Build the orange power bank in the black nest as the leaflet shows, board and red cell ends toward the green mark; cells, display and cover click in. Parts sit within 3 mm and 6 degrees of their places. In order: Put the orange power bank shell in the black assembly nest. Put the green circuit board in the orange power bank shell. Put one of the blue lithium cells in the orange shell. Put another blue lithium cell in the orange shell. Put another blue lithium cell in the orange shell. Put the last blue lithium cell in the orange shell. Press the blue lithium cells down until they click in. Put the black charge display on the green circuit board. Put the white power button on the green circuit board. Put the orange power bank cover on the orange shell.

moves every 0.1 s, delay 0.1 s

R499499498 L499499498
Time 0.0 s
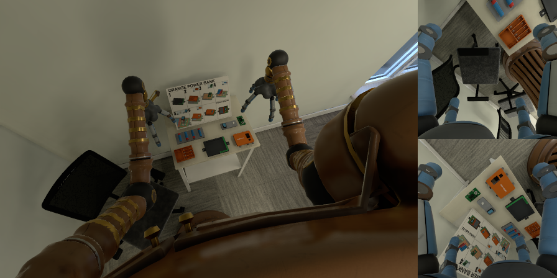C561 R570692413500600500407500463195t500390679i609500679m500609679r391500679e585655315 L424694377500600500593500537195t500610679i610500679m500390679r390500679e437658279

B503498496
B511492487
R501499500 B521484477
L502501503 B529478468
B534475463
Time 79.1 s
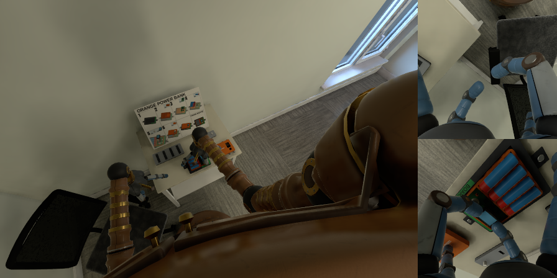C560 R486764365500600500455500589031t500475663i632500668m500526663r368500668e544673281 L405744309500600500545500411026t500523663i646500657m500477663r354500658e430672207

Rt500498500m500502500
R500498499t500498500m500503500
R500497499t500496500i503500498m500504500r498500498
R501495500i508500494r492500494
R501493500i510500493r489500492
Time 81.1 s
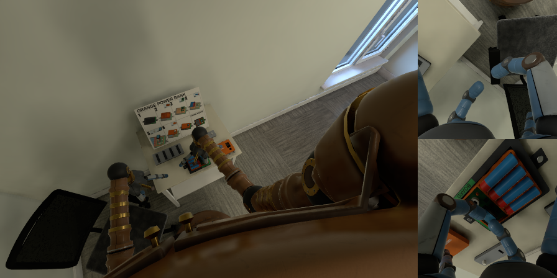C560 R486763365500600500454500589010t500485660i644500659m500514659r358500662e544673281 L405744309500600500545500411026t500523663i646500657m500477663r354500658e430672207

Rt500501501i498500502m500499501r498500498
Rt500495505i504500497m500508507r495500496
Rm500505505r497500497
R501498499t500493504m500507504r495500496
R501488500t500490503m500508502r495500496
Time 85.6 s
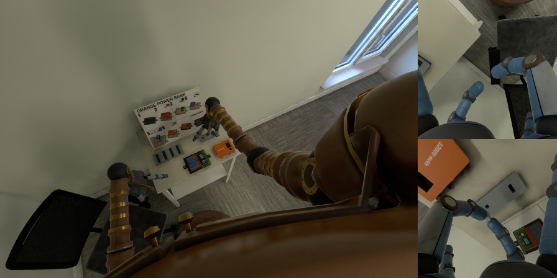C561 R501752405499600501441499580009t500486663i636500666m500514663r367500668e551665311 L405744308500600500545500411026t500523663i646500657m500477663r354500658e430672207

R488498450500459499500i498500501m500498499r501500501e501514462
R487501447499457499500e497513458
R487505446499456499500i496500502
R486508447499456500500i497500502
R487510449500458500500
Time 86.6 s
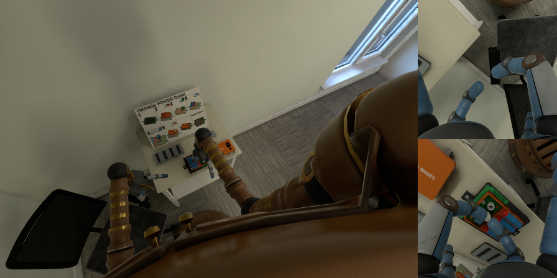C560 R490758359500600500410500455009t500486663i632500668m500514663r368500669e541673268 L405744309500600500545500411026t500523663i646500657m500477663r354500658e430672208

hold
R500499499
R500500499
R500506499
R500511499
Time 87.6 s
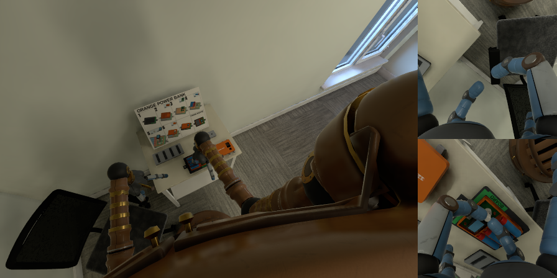C560 R489764358500600500410500456009t500486663i632500668m500514663r368500669e541673270 L405744309500600500545500411026t500523663i646500657m500477663r354500658e430672207

hold
hold
hold
hold
R500500499500499500500t500501499m500499499
Rt500499500m500501500
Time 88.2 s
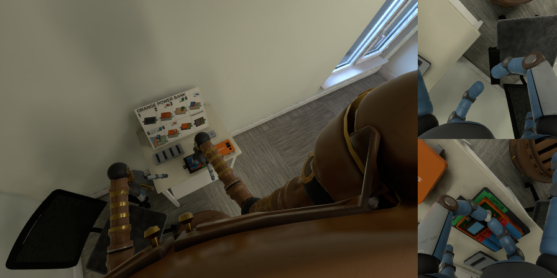C560 R489764358500600500411500455009t500486663i632500668m500514663r368500669e541673270 L405744309500600500545500411026t500523663i646500657m500477663r354500658e430672207

hold
Rt500498500m500502500
R501498499t500498500m500502500
Rt500496500m500504500
R501496499t500491500i506500496m500509500r494500495
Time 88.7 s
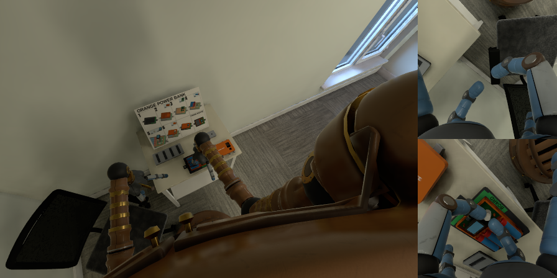C560 R489764358500600500411500455015t500482663i632500668m500517663r368500669e541673270 L405744309500600500545500411026t500523663i646500657m500477663r354500658e430672207

R501492500t500487500i510500493m500513500r490500492
R501482500t500485502i511500492m500516503r489500492
R504474501t500486509i507500494m500518511r492500494
R514475509t500485515i504500496m500514513r496500496
R526482518t500484512i504500497m500518512r498500498
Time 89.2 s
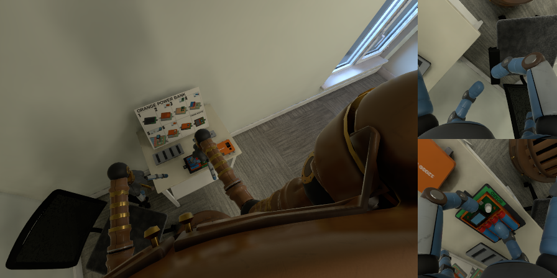C560 R492754360500600501411500455061t500460672i642500661m500540673r357500660e541673268 L405744309500600500545500411026t500523663i646500657m500477663r354500658e430672208

R538491526t500483506m500518506r496500496
R546499532t500482501m500519502r495500496
R549505534t500482500m500519500r495500496
R547509532t500481500m500519500r497500497
R538509525t500484500m500516500
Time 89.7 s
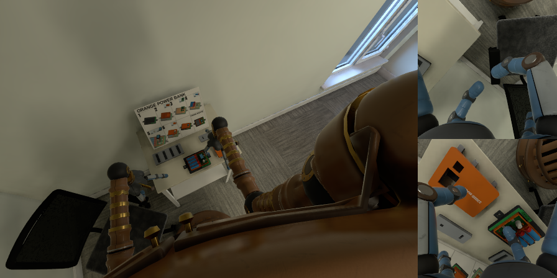C561 R516755377500600500411500455117t500432679i646500657m500568679r354500658e546673278 L405743309500600500545500411026t500523663i646500657m500477663r354500658e430672207

R526506517
R514502508m500505500r497500497
R503500501
hold
hold
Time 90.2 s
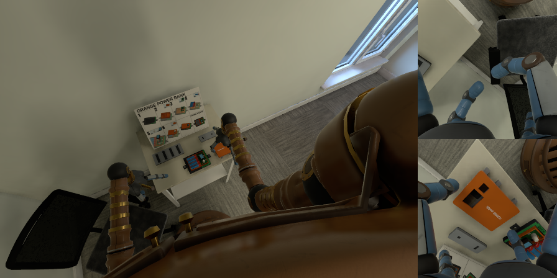C560 R523756382500600500411500455137t500422678i646500657m500578679r356500660e548673281 L405743309500600500545500411026t500523663i646500657m500477663r354500658e430672207

hold
hold
R501509499
R501517499
R500517499
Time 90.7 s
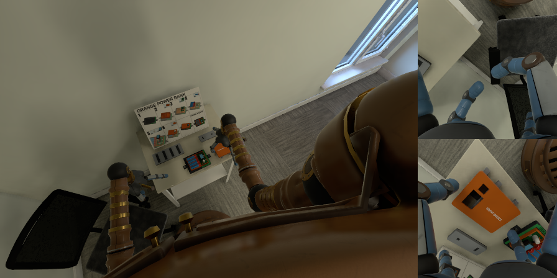C560 R523761382500600500411500455137t500422678i646500657m500578679r356500660e549673282 L405743309500600500545500411026t500523663i646500657m500477663r354500658e430672207

R500513500
R500507499
hold
hold
hold
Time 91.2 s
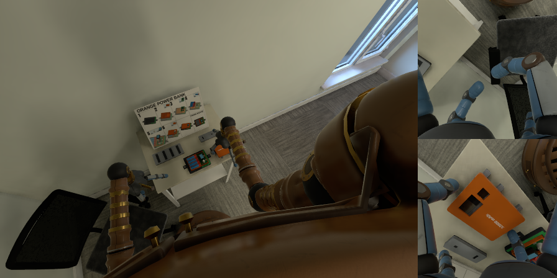C560 R523764382500600500411500455137t500422678i646500657m500578679r356500660e549673283 L405743309500600500545500411026t500523663i646500657m500477663r354500658e430672207

Rt500503500m500497500r498500498
Rt500506500m500495500
hold
Rt500505500m500495500r497500497
Rt500504500m500495500
Rt500505500m500495500
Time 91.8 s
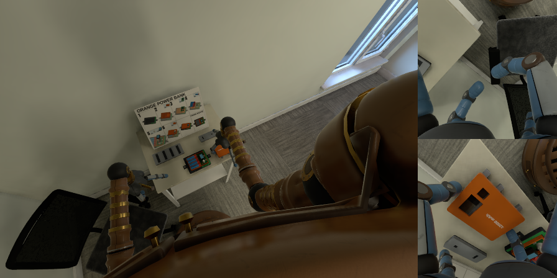C561 R523764382500600500411500455125t500428678i646500657m500573679r358500661e549673283 L405743309500600500545500411026t500523663i646500657m500477663r354500658e430672207

Rt500505500m500495500
Rt500502500i499500501m500497500
Rt500504500i495500504m500492499r499500499
Rt500508499i493500506m500487498r503500503
Ri492500506m500486498r507500505
R501497499t500510499i492500506m500486499r508500506
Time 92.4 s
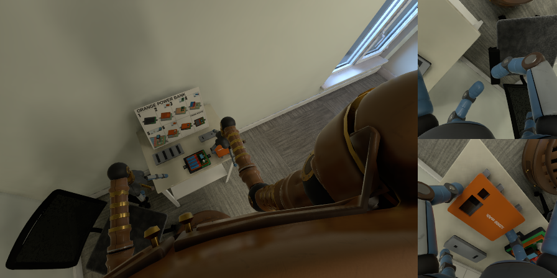C560 R523764382500600500411500455119t500431679i641500662m500570678r360500663e549673283 L405743309500600500545500411026t500523663i646500657m500477663r354500658e430672207

R501492499i492500506r508500506
R500483499i492500505r508500505
R497475498i492500505r506500504
R488474493i492500505
R477479487i492500505r505500503
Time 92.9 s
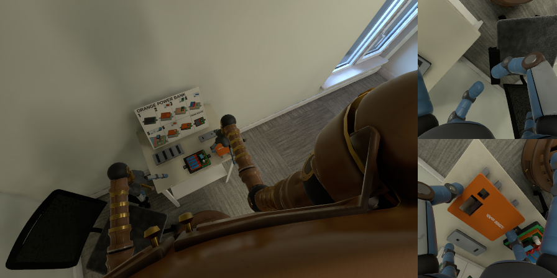C561 R522757381500600500411500455119t500431679i630500669m500570679r372500671e548673281 L405743309500600500545500411026t500523663i646500657m500477663r354500658e430672207

R464487481i491500505r504500502
R456494478i491500504
R451499475i493500503r503500501
R449502473r504500502
R450505473
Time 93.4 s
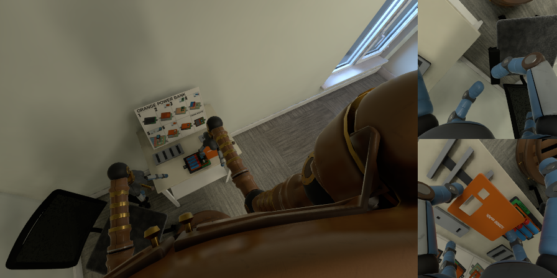C560 R499751370501600500411501455119t500431679i617500676m500570679r378500674e544673276 L405744309500600500545500411026t500523663i646500657m500477663r354500658e430672207

R454506476500500501500r504500502
R464506481
R475504487
R488502493
Rr502500500
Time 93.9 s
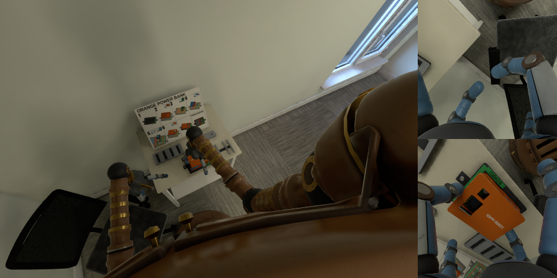C560 R479755360501600500411501455119t500431679i616500677m500570679r382500676e543673279 L405744309500600500545500411026t500523663i646500657m500477663r354500658e430672207

R501499499
hold
R501501500
R501508500
R501515500
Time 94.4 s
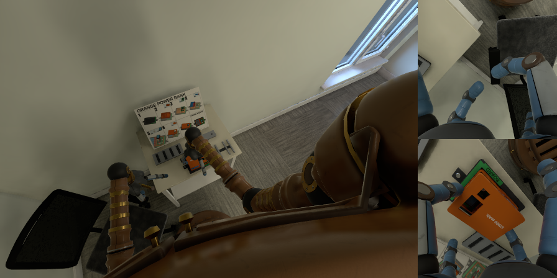C560 R478755360500600500411500455119t500431679i616500677m500570679r384500676e543673278 L405743309500600500545500411026t500523663i646500657m500477663r354500658e430672207

R501514500
R501510499
R501508499
R501507499
R501504499
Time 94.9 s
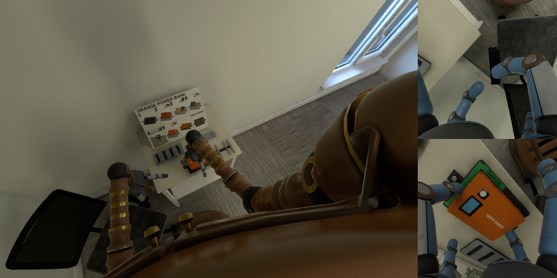C560 R479762360500600500411500455119t500431679i616500677m500570679r384500676e543673280 L405744309500600500545500411026t500523663i646500657m500477663r354500658e430672207

hold
hold
R501498499
R501494499
hold
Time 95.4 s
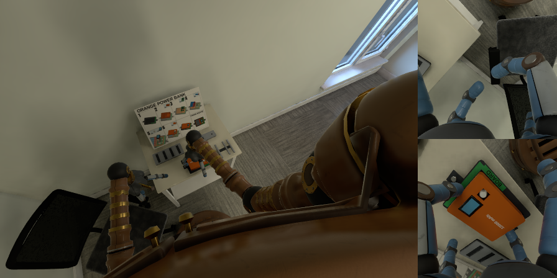C560 R479762360500600500411500455119t500431679i616500677m500570679r384500676e543673280 L405744309500600500545500411026t500523663i646500657m500477663r354500658e430672207

hold
R501497499
hold
hold
R499502499
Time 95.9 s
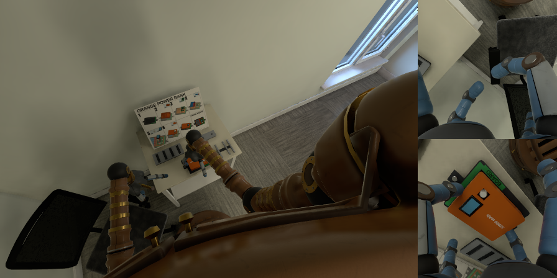C560 R479761360500600500411500455119t500431679i616500677m500570679r384500676e543673279 L405743309500600500545500411026t500523663i646500657m500477663r354500658e430672207

R499504499
R500502499
hold
hold
Rt500505500m500493500
R500501499500499500500t500499500m500499500
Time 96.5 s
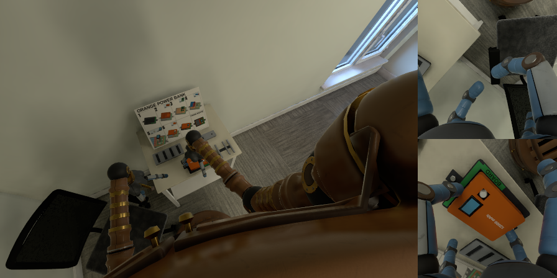C560 R478762360500600500411500455119t500431679i616500677m500570679r384500676e543673280 L405744309500600500545500411026t500523663i646500657m500477663r354500658e430672207

Rm500501500
R501500499t500499500m500502500
R501498499t500499500m500502500
R501497499t500498501m500503500
R501495499t500484501i512500494m500513500r488500494
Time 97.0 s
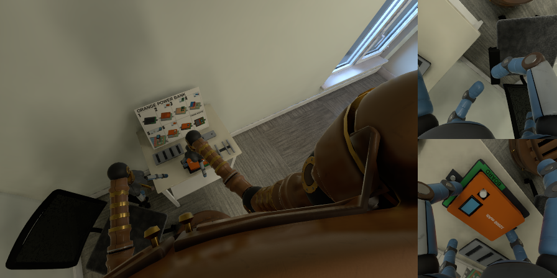C560 R478762359500600500411500454125t500428679i616500677m500572679r384500676e543673280 L405744309500600500545500411026t500523663i646500657m500477663r354500658e430672207

R501491499t500480501i517500491m500517500r479500489
R501482500t500483500i517500490r483500490
R502473500t500492499i515500490r485500489
R512466500i513500491r489500491
R525464502t500500499i510500492
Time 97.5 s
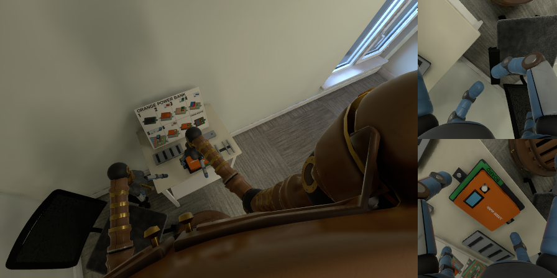C561 R481750360500600500411500454162t500407680i640500663m500589679r359500662e543673276 L405744309500600500545500411026t500523663i646500657m500477663r354500658e430672207

R539472505t500502499i506500495r495500496
R550482507t500503500
R555487507i505500496
R557489507t500501500i503500497
R556490507
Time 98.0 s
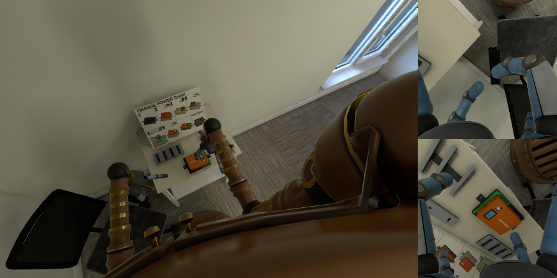C560 R507739364499600500411499454160t500410679i646500658m500589679r354500658e542674265 L405743309500600500545500411026t500523663i646500657m500477663r354500658e430672208

R551490507
R539492505
R526495503
R513497501
hold
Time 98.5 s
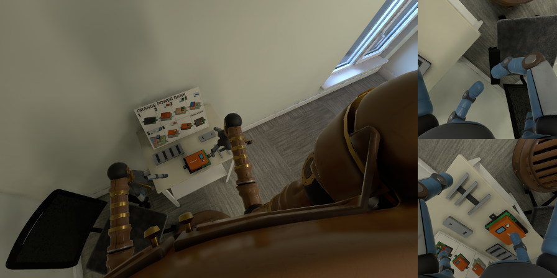C560 R525736366499600500411499454159t500410679i646500657m500589679r354500658e542673263 L405743309500600500545500411026t500523663i646500657m500477663r354500658e430672207

hold
hold
hold
hold
hold
